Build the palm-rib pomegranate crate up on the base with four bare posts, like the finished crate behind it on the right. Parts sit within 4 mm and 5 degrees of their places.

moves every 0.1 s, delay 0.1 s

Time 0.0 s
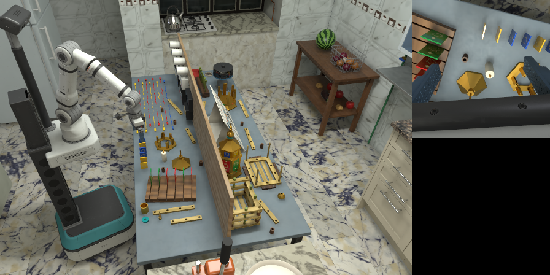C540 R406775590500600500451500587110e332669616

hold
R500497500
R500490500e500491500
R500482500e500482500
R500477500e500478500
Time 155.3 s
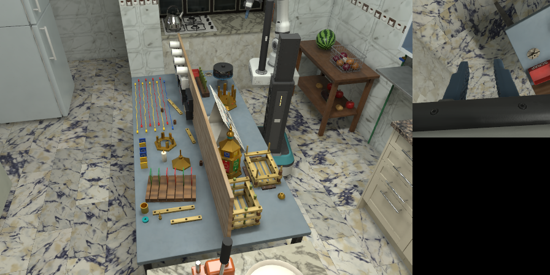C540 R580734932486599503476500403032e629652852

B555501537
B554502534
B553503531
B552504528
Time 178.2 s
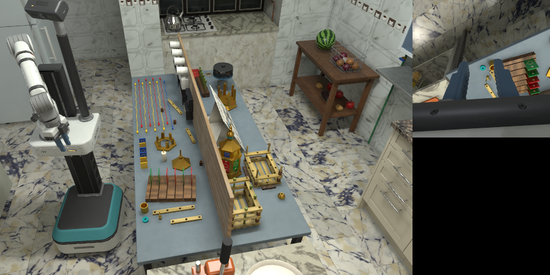C540 R344734519514599498519500598032e289652596

R501500500 B504499542
B505499552
B506500562
R501501500 B506500571
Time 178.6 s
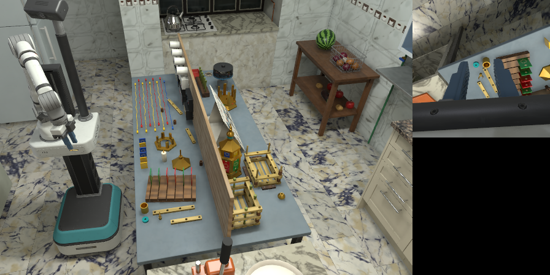C540 R352734523514599499512500599032e291652596

B507501579
B508501586
B509502593
B510503600
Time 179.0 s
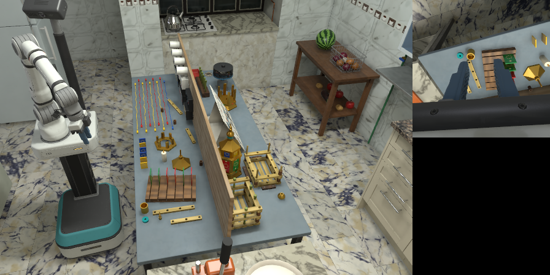C540 R367734533514599501497500600032e296652596

R501500501 B511503607
R500499501500499500500 B511505612
R501500500 B512506615
B511506618
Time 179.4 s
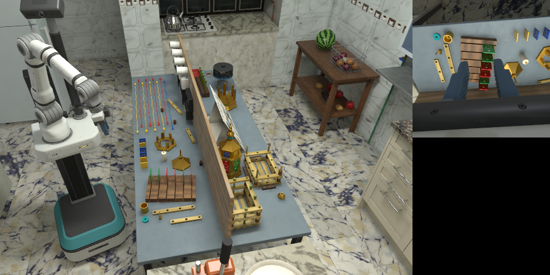C540 R384734550513599504476500597032e302652596

B511508617
B513512613
B512511606
B508508599
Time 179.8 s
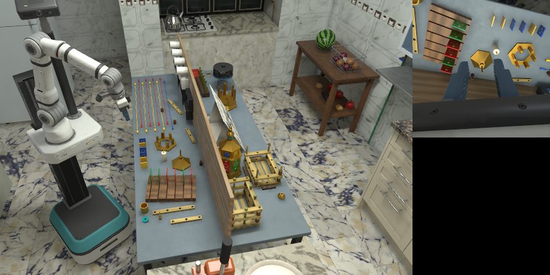C540 R403734578512599507449500586032e311652599

B509512599
B512517589
B510514583
B509511583
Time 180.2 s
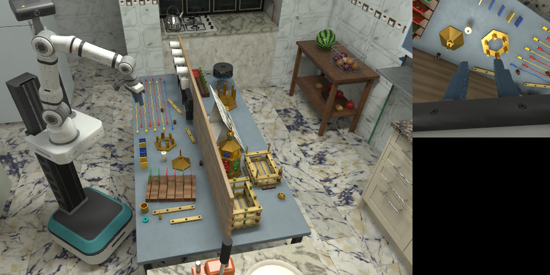C540 R412734610509599510428500569032e317652605

B514517576
B513518569
B508512558
R492495493 B507513561
